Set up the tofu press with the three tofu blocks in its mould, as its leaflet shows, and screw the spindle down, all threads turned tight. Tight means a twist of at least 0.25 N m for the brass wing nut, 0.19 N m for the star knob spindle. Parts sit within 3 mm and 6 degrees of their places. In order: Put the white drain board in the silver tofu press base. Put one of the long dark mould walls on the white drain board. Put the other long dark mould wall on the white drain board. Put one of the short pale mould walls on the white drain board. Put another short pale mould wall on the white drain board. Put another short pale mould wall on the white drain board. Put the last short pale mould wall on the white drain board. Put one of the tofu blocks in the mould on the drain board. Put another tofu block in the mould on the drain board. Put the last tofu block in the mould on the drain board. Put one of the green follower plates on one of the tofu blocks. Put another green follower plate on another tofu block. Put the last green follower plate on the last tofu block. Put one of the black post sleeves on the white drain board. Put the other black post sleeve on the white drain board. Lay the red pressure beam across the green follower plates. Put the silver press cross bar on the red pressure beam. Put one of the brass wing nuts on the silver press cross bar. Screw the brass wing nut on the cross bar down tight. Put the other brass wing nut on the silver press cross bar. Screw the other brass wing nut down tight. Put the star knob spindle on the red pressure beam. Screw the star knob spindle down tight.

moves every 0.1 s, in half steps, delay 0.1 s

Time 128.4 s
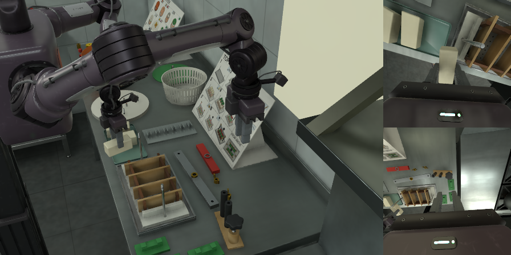C536 R528656458500600500535500406024e467577415 L429720537501600500554500416040e423623604

L538474427498510501500e567468430
L550486429498508501500e558468427
L559494432500508500500e549490430
L560500431500510500500e541504432
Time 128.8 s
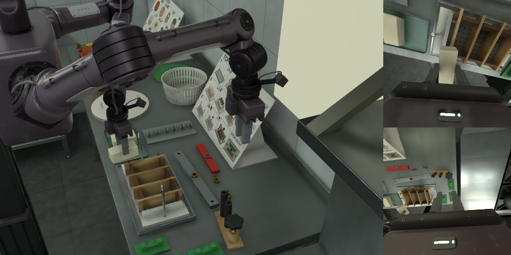C536 R528656458500600500535501406024e467577415 L440717521500600500548500412040e436618587

L561502433500512500500e535506431
L562500434499510498500e531502431
L564498433499510498500
L562500434499510498500
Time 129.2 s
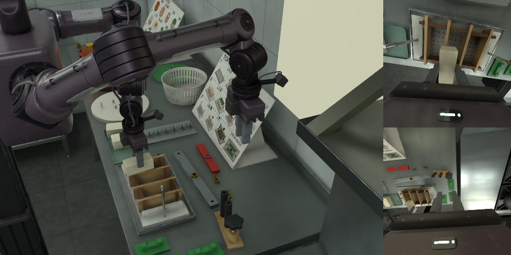C536 R528656458500600500535501406024e466577415 L455718505500600501540501409040e443619571

L558502439499510498500
L546504450499508498500
L531508465
L514514483500502500500
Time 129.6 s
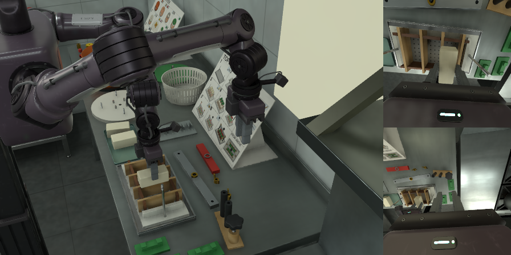C536 R528657458500600500535501406024e467577415 L465719494500600500535500406040e446621558

L503516496
L499514503499500498500
L496510502
L496504502
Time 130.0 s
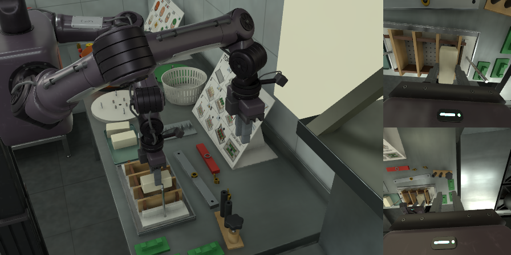C536 R528656458500600500535500406024e467577415 L466723493500600500535500406040e446623557

hold
hold
hold
hold
hold
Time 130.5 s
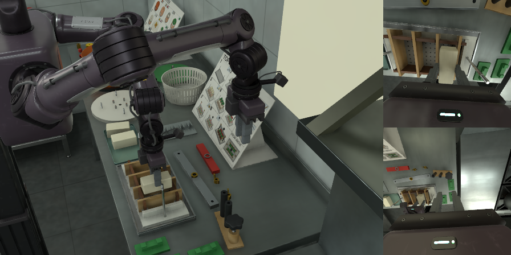C536 R528657458500600500535501406024e467577415 L466723493500600500535500406040e446623557

hold
L496498505
hold
L496496502
hold
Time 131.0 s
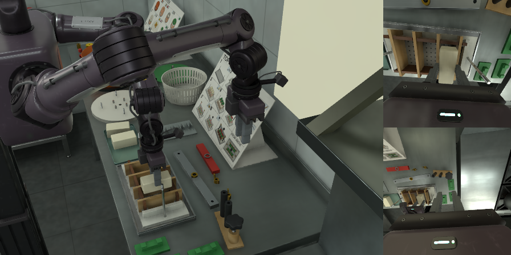C536 R528657458500600500535501406024e467577415 L466723494500600500535500406040e446623557

hold
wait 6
L497500499
L497502499
L498504501
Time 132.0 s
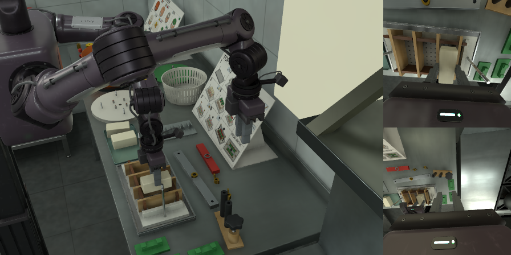C536 R528657458500600500535501406024e467577415 L466723493500600500535500406040e446623557

L498506501
L498508501
L496508502
L496508500
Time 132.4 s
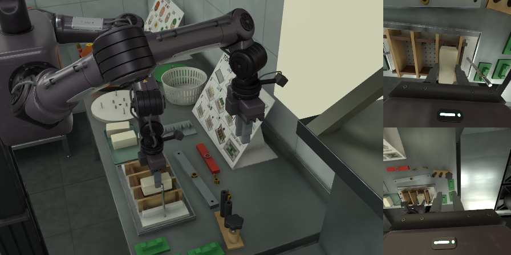C536 R528657458500600500535501406024e467577415 L466725493500600500535500406040e446624557

L496508500
L496508500
L496506502
L498506501
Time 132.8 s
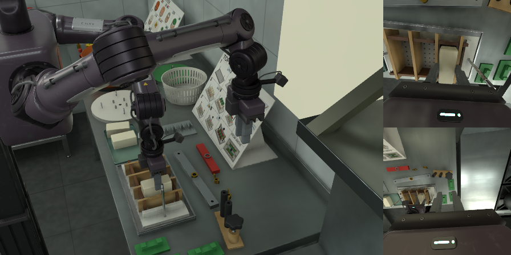C536 R528657458500600500535501406024e467577415 L466728493500600500535500406040e446626556

L498508501
L496508502
L496508502
L498508501
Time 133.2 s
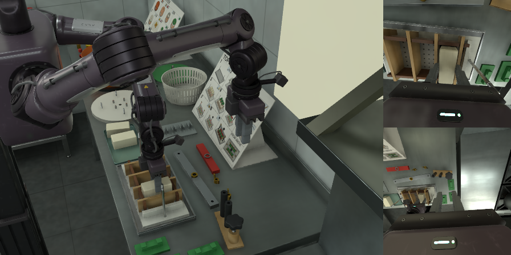C536 R528657458500600500535501406024e467577415 L466730493500600500535500406040e446627556

L498506501
L496506502
L496506502
hold
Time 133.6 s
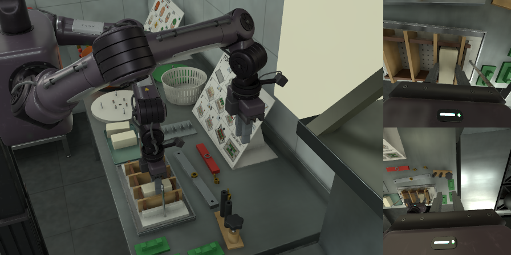C536 R528657458500600500535501406024e467577415 L466732493500600500535500406040e446628555

hold
hold
hold
L498498501500500500516
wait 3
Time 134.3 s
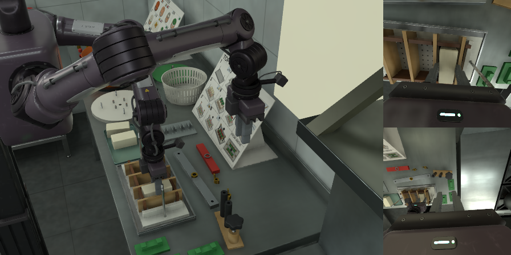C536 R528657458500600500535501406024e467577415 L466732493500600500535500406040e446628555

hold
hold
hold
hold
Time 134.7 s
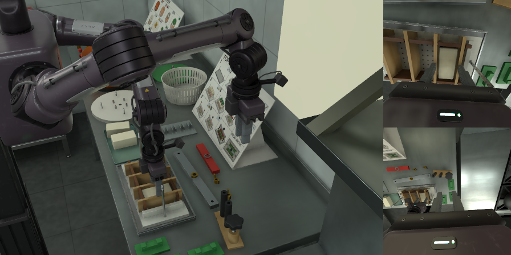C536 R528657458500600500535501406024e467577415 L466732493500600500535500406056e446628555

L496482502
L495462503500500500508
L493444508
L487434518
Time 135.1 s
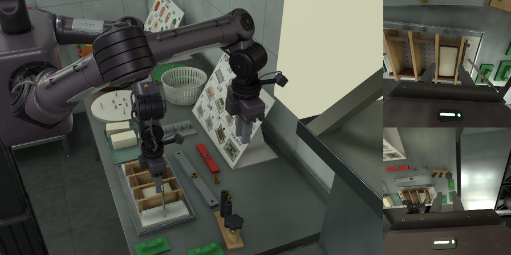C536 R528657458500600500535501406024e467577415 L466725494500600500535500406062e446624557

L479430541e494448549
L470430562e488428561
L462430577e477432576
L457434585e467446586
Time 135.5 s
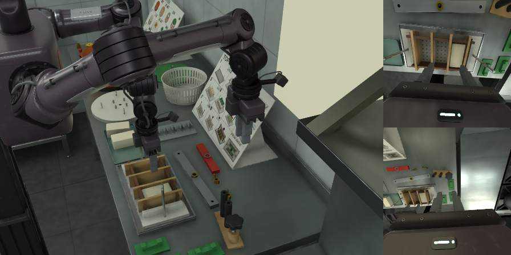C536 R528656458500600501535501406024e467577415 L460710506500600500535500406064e443611572

L453446589e457454589
L453458594e449448582
L450476597e440454583
L449490603e432476585
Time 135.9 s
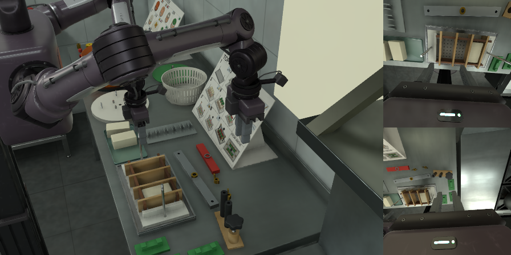C536 R528656458500600500535501406024e467577415 L450700527500600500535500406064e431600591

L448498606e422494588
L449504603e416506584
L452522596e415524578
L455540588
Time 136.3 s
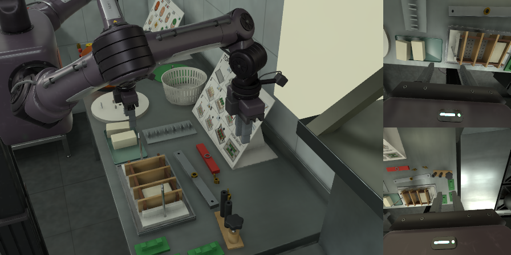C536 R528656458500600500535501406024e467577415 L440702549500600500535500406064e413601610

L459562579
L464578572e434564542
L467586568e431574537
L467584568e428566530
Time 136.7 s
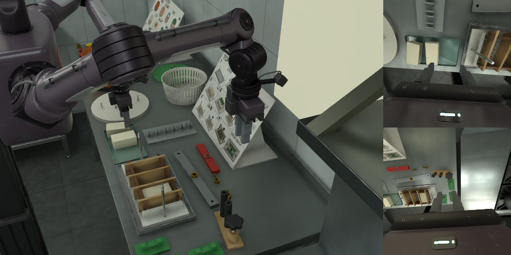C536 R528657458500600500535501406024e466578415 L432719566500600500535500406064e397614620

L471576559e438554520
L476568547e452544512
L485550526e475532504
L492530511e491520500
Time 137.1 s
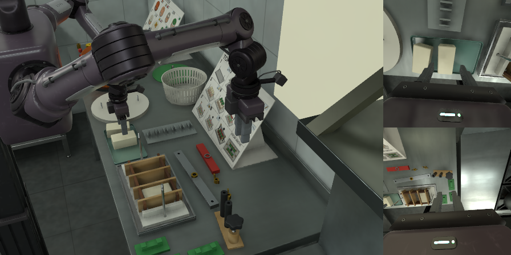C536 R528656459500600500535500406024e467577415 L427734577500600500535500406064e385624623

L498514501
hold
hold
hold
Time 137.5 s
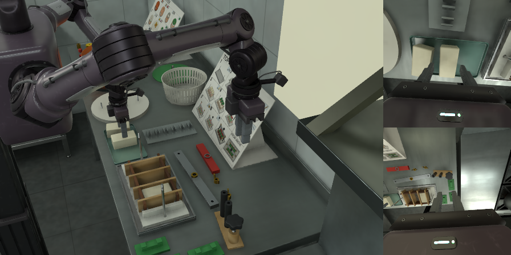C536 R528656458500600500535500406024e467577415 L427736577500600500535500406064e385625623

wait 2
L501498497
L502498495
hold
L497500499
